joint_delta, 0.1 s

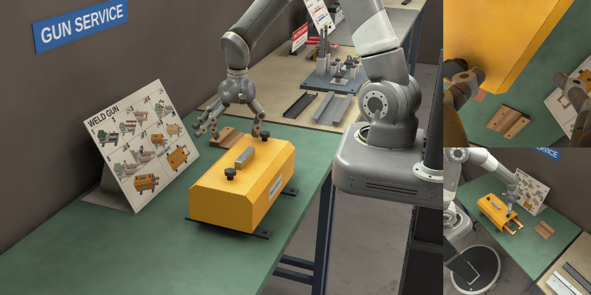R joints 27 22 10 118 -18 46 -51, 499 -148 174, 0 0 -100, 90 43 0, 96, tips 0 -57 176, 30 122 159, 0 62 178, -30 124 157. Torso joints 860. Base. Camera 21 1340 851, 30 -85 -42, -94 -34 0

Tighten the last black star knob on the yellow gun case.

R524497499507505493468504t500495500i500503497m500501500r500499500
